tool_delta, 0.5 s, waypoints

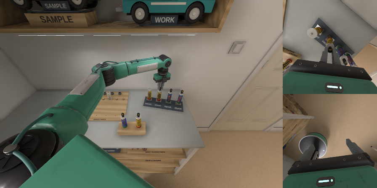R 550 514 6, 0 100 0, 86 0 -51, 110. L 143 497 632, 0 100 0, 94 0 35, 15. Base. Head 31 41. Camera 659, 0 66 75, 100 0 0

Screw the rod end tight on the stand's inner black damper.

R500500500500500500500 L500500500501500576515 B500500500 E499500
